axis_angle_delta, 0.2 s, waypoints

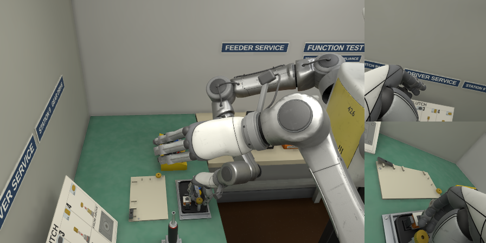R 518 -39 873, 3 -3 -100, 79 -61 4, 31, tips 15 27 134, 26 74 135, 7 74 135, -11 45 68. L 587 266 1394, 34 -66 -67, -90 -43 -3, 104, tips 9 10 133, 25 -112 135, 7 -113 135, -11 -113 131. Camera 600 762 1776, 0 -83 -56, -100 -2 4

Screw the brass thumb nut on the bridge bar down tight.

right position: 0.0 0.0 0.9; rotation: 0.00 0.00 1.00 16.5; gripper: 3.0; thumb: 0.0 0.0 0.0; index: 0.0 0.0 0.0; middle: 0.0 0.0 0.0; ring: 0.0 -0.1 0.3
left position: 0.0 0.0 0.0; rotation: 0.71 -0.71 -0.01 0.1
